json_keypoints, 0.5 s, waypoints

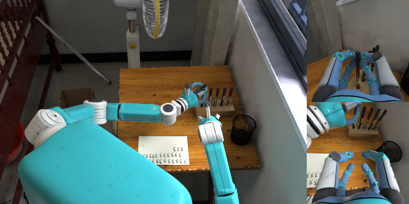R 530 -33 828, 66 33 -67, 9 -92 -37, 29, tips 0 -21 123, 21 0 123, 0 21 123, -21 0 123. L 690 91 820, 99 -16 0, -12 -70 71, 12, tips 0 13 122, 13 0 122, 0 -13 121, -13 0 121. Base. Camera -204 -346 1773, 53 43 -73, 62 -78 0
{"right": {"points": [451.1, -73.5, 908.7, 528.1, -10.6, 837.1, 532.5, -56.2, 818.8], "thumb": [0.0, -21.4, 123.1], "index": [21.2, 0.0, 123.2], "middle": [0.0, 21.3, 123.3], "ring": [-21.5, 0.0, 122.8]}, "left": {"points": [571.0, 110.4, 820.0, 687.7, 80.1, 831.8, 691.4, 102.6, 809.1], "thumb": [0.0, 12.6, 121.8], "index": [13.2, 0.0, 121.5], "middle": [0.0, -12.9, 121.3], "ring": [-13.0, 0.0, 121.4]}, "base": [0.0, 0.0, 0.000]}

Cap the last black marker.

{"right": {"points": [451.3, -73.6, 909.0, 528.3, -10.9, 837.2, 532.6, -56.0, 819.1], "thumb": [0.0, -21.3, 122.5], "index": [21.1, 0.0, 122.4], "middle": [0.0, 21.2, 123.4]}, "left": {"points": [570.8, 111.1, 797.0, 688.1, 85.1, 804.6, 690.4, 99.1, 790.5], "thumb": [0.0, 0.6, 115.8], "index": [-3.8, 0.0, 112.5], "middle": [1.0, 4.1, 111.3], "ring": [4.0, 0.0, 112.4]}}
